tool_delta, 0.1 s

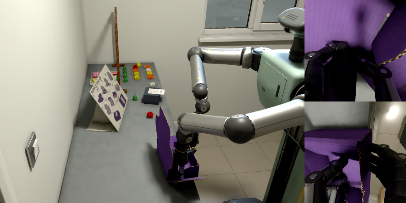R 182 923 1187, -36 92 -13, 91 38 16, 36, tips 0 -23 142, 23 31 146, 0 31 146, -23 31 146. L 127 961 1000, -11 99 1, 47 6 -88, 0, tips 0 -1 141, 23 -23 145, 0 -16 146, -23 -20 146. Base. Camera 981, 1 49 87, 100 -1 0

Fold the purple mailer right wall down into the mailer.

R500497501500500500503t500494502i500497500m500498500r500499500 L504506514497500502500t500491496i500503502m500517494r500501500 B500500500
